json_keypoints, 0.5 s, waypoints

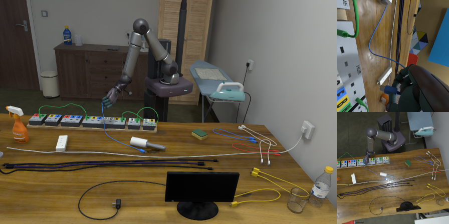R 34 -480 928, -40 -72 -57, 92 -32 -24, 2, tips 17 34 106, 18 58 109, 6 45 63, -10 43 56, -22 42 51. Base. Camera 1530 -936 1647, -76 49 -43, 51 85 7
{"arm": {"points": [81.3, -394.0, 996.4, 23.3, -476.7, 930.7, 43.9, -483.9, 925.4], "thumb": [16.7, 34.0, 106.5], "index": [18.5, 58.3, 108.7], "middle": [6.3, 44.6, 62.7], "ring": [-10.4, 43.0, 56.1], "little": [-22.4, 41.7, 51.2]}, "base": [0.0, 0.0, 0.000]}

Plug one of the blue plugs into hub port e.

{"arm": {"points": [41.0, -417.8, 911.8, -16.4, -502.0, 847.7, 1.2, -511.6, 847.7], "thumb": [20.3, 56.8, 92.1], "index": [23.3, 36.2, 92.2], "middle": [6.2, 44.6, 62.7], "ring": [-10.5, 43.2, 56.0], "little": [-21.4, 41.6, 51.4]}}
